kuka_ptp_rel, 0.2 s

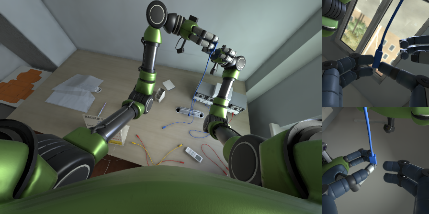R joints 19 28 96 122 -93 -108, 490 -219 1508, -56 54 64, -62 -78 12, 25, tips 0 -21 129, 12 20 131, -12 20 131. L joints -23 50 98 65 -96 -100, 466 -195 1549, -66 -75 -3, 68 -58 -45, 5, tips 0 12 129, 12 -10 130, -12 -9 131. Torso joints 788. Base. Head 0 62. Camera 100 -2 1775, 47 0 -88, 0 -100 0

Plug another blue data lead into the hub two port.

R: PTP_REL {A1 -0.06, A2 -0.03, A3 0.09, A4 -0.05, A5 0.06, A6 0.02}
R: GRIP(24.9)
L: PTP_REL {A1 -0.16, A2 0.21, A3 -0.51, A4 0.07, A5 -0.11, A6 -0.12}
L: GRIP(0.0)
